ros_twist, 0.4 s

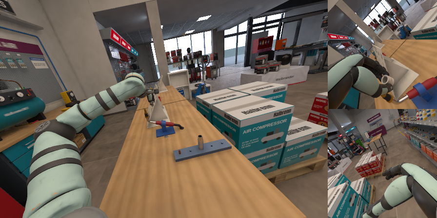R 384 -243 340, 73 58 -36, 57 -81 -14, 81, tips 13 -10 103, 18 89 104, 3 90 105. L 529 558 253, 26 20 -94, -68 -66 -33, 13, tips 13 -26 104, 20 -53 105, 5 -50 105. Base. Head 47 12. Camera 202 69 437, 59 72 -37, 71 -68 -19

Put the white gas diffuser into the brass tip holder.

right_twist: {linear: {x: 0.000, y: 0.001, z: 0.000}, angular: {x: 0.00, y: 0.00, z: 0.00}}
right_gripper: {position: 0.081}
right_thumb: {thumb_x: 0.000, thumb_y: 0.000, thumb_z: 0.000}
right_index: {index_x: 0.000, index_y: 0.000, index_z: 0.000}
right_middle: {middle_x: 0.000, middle_y: 0.000, middle_z: 0.000}
left_twist: {linear: {x: -0.010, y: 0.174, z: 0.008}, angular: {x: -0.29, y: 0.43, z: 0.20}}
left_gripper: {position: 0.000}
left_thumb: {thumb_x: 0.000, thumb_y: 0.000, thumb_z: 0.000}
left_index: {index_x: 0.000, index_y: 0.000, index_z: 0.000}
left_middle: {middle_x: 0.000, middle_y: 0.000, middle_z: 0.000}
cmd_vel: {linear: {x: 0.000, y: 0.000}, angular: {z: 0.000}}
head: {pan: 0.00, tilt: 0.00}
